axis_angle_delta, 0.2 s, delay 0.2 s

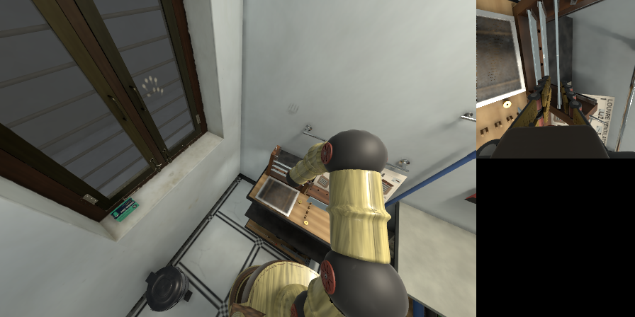R 682 -22 229, 65 -23 -73, 68 -26 69, 20. Base. Camera 56 211 1055, 62 14 -77, 22 -97 0

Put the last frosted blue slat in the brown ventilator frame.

position: -8.3 -6.5 0.2; rotation: 0.58 0.79 0.19 11.4
base: 0.0 0.0 0.0
